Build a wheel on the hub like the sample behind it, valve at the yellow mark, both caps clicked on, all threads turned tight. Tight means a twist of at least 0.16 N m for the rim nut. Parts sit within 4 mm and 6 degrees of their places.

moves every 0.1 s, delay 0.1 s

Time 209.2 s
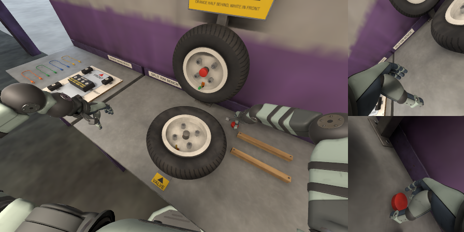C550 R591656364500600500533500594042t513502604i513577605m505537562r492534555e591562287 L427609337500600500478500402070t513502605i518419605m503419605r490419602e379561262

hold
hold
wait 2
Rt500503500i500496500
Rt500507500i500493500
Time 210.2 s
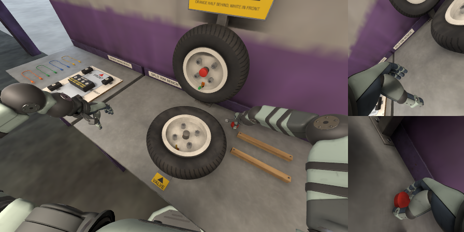C550 R591656364501600500533500594026t513513604i513565605m505537562r492534555e591563287 L427609337500600500478500402070t513502605i518419605m503419605r490419602e379561263

Rt500498500i500499500
Rt500503499i500494499m500500499r500500499
Rt500509499i501489498m500500497r500500497
Rt501513498i502486497
Rm500500497
Rt501515497i502486497m500500497r500500498
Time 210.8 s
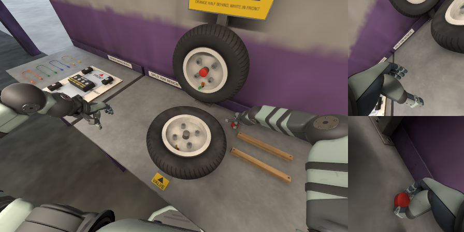C550 R591656364501600500533500594023t513514604i513561605m505537560r492534553e591563287 L427609337500600500478500402070t513502605i518419605m503419605r490419602e379561263

R500493499i501486497r500500498e503500498
R500480499m500500497r500500498e504490495
R496464494t501512498i501488498r500500498
R487453484500498500500t500507499i500492499m500500498r500500498
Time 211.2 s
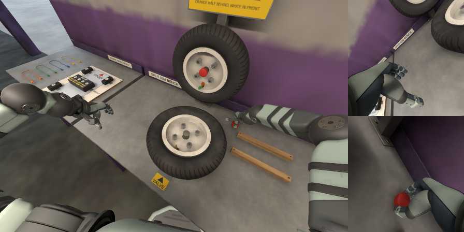C550 R591651364500600500533500594022t513515604i513562605m505537556r492534551e593558285 L427609337500600500478500402070t513502605i518419605m503419605r490419602e379561262

R478448475500497500500t500506499i500493499m500500498r500501498
R472447469500497500500i501492499
R468449465500496500500t500508499i501491498
R466452464500496500500t501510499i502489498m500501499r500501499
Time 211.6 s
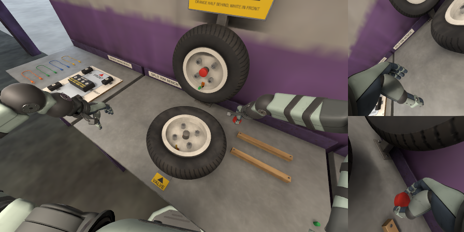C550 R583633356500600500530500595023t513514604i512562605m506537554r492535549e594544278 L427609337500600500478500402070t513502605i518419605m503419605r490419602e379561263

R462462461499495500500t501512499i502488498
R455477457499495500500t501514498i502487498r500501499e492477486
R447490461499494500500t501515497i501486497
R440497474500494500500
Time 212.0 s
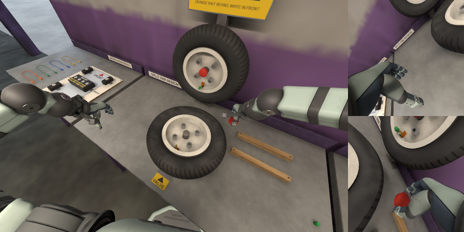C550 R563617338500600500522500597023t513514604i513561606m505538553r492536547e591529269 L427609337500600500478500402070t513502605i518419605m503419605r490419602e379561263

R434500487500494500500t501512498i501488497
R430501495499494500500t500507499i501492498
R432501499499494501500t500506499i501494499
R438500499500495501500t500508499i501492499e454503517
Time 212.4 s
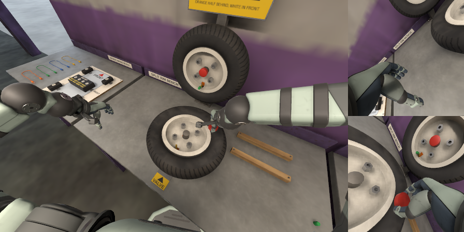C550 R539617333501600500515500599023t513514604i512561605m505538553r492536547e576526275 L427609337500600500478500402070t513502605i518419605m503419605r490419602e379561263

R450500499500496501500t500510499i501491499
R464500499500496501500t501508499i501492499
R480500499
R492500499t501506500i501493499m500499501r500500501
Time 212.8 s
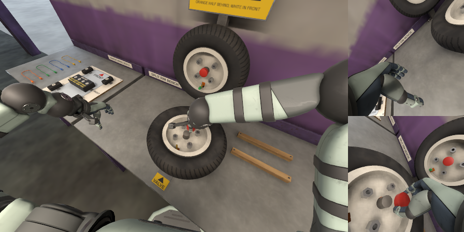C550 R518617333500600499508500600023t513514604i513562606m505538553r492536547e560527280 L427609337500600500478500402070t513502605i518419605m503419605r490419602e380561263

hold
Rt500507499
Rm500500501
hold
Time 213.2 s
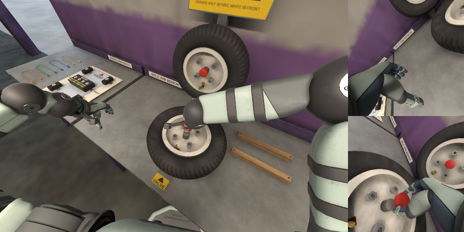C550 R515617334500600500508500600023t513514605i513562606m506537554r492536548e558527281 L427609337500600500478500402070t513502605i518419605m503419605r490419602e380561263

hold
R500508498
R499516497
R498519497
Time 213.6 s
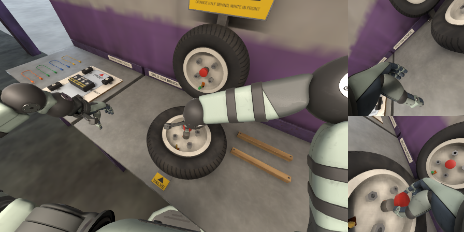C550 R515619333500600500508500600023t513514604i513562606m505537555r492536548e557529282 L427609337500600500478500402070t513502605i518419605m503419605r490419602e380561263

R499517498
R500514498
R501510498
R501508498
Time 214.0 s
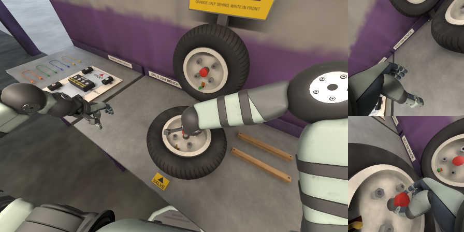C550 R515626333500600500508500600023t513514604i513562606m505537555r492536548e556532284 L427609337500600500478500402070t513502605i518419605m503419605r490419602e380561263

R501507499
hold
hold
hold
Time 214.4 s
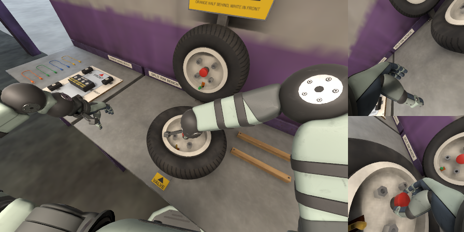C550 R514629333500600500508500600023t513514604i513562606m505537555r492536548e555533286 L427609337500600500478500402070t513502605i518419605m503419605r490419602e380561263

R501500499t500504500i500496500
Rt501500500i500499500
Rt500499500i500501500
hold
Rt500499500i500501500
